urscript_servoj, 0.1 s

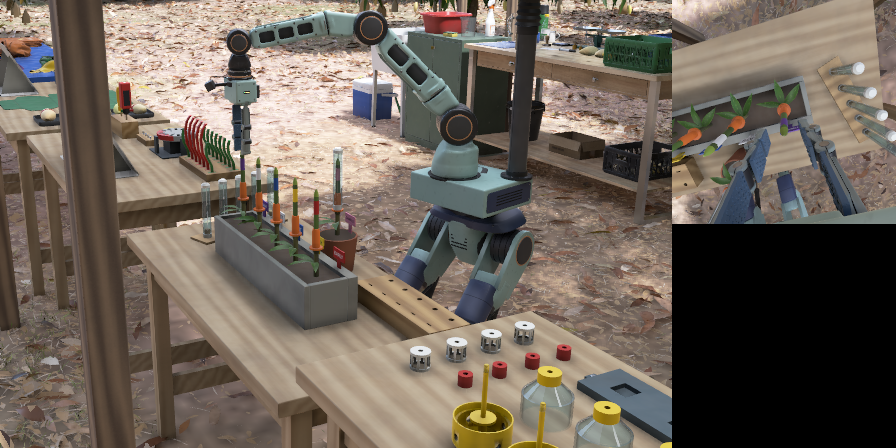R joints 43 38 8 63 -5 79 -20, 502 -368 1026, 0 0 -100, -26 -97 0, 44. Torso joints 305. Camera 1863 1502 1550, -64 -70 -31, -74 67 1
servoj([0.7429, 0.6709, 0.1458, 1.1007, -0.0921, 1.3788, -0.3509])
rq_move(173)
set_torso([0.305])

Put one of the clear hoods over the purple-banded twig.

servoj([0.7578, 0.6657, 0.1441, 1.0201, -0.0857, 1.4510, -0.3752])
